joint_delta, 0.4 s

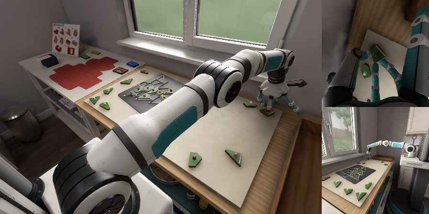R joints 12 72 32 -5 62 -159, 850 -183 72, 21 -12 -97, -83 50 -25, 24, tips 0 -20 147, 112 -37 130, 12 17 146, -11 16 146, -113 -37 129. Torso joints 624. Base. Camera 44 -211 613, 56 53 -63, 64 -76 -7

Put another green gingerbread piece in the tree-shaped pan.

R499494511499494503501t500500500i502499498m500500500r500500500l500500500 B500500500
